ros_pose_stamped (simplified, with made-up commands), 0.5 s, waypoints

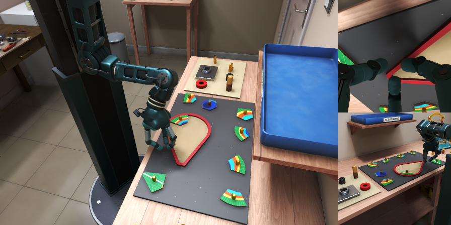R 307 23 67, 26 1 -96, 31 95 9, 21, tips 0 -19 152, 17 10 152, -16 9 152. Base. Camera 763 -339 723, -57 49 -66, 69 72 -6
pose: {position: {x: 0.3075, y: 0.0233, z: 0.0667}, orientation: {x: 0.163, y: 0.978, z: 0.026, w: 0.130}}
gripper: {position: 0.0214}
thumb: {thumb_x: 0.0000, thumb_y: -0.0194, thumb_z: 0.1522}
index: {index_x: 0.0166, index_y: 0.0096, index_z: 0.1523}
middle: {middle_x: -0.0159, middle_y: 0.0092, middle_z: 0.1524}
base: {forward: 0.0000, left: 0.0000, turn_left: 0.000}

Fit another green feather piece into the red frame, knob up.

pose: {position: {x: 0.3637, y: -0.0821, z: 0.0627}, orientation: {x: 0.414, y: 0.904, z: -0.037, w: 0.102}}
gripper: {position: 0.0210}
thumb: {thumb_x: 0.0000, thumb_y: -0.0187, thumb_z: 0.1527}
index: {index_x: 0.0157, index_y: 0.0091, index_z: 0.1521}
middle: {middle_x: -0.0161, middle_y: 0.0096, middle_z: 0.1526}
base: {forward: -0.0003, left: 0.0000, turn_left: 0.000}
